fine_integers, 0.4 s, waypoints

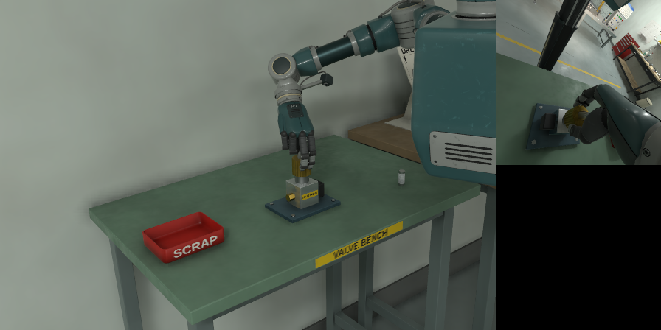R 464 -232 119, 0 1 -100, -67 74 1, 35, tips 15 23 124, 24 71 125, 5 74 125, -10 43 56, -22 42 51. Base. Camera -107 854 604, 52 -77 -37, -84 -54 -6
46404,-23205,11855,-11327,29275,108,3452,1490,2307,12401,2371,7085,12483,513,7432,12494,-1018,4261,5588,-2196,4200,5054,0,0,0

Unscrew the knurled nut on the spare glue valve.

46739,-23109,11908,-23494,20883,96,1941,1852,5625,11195,2209,5685,12108,580,5635,11892,-1073,4316,5592,-2143,4157,5081,3,-3,-2
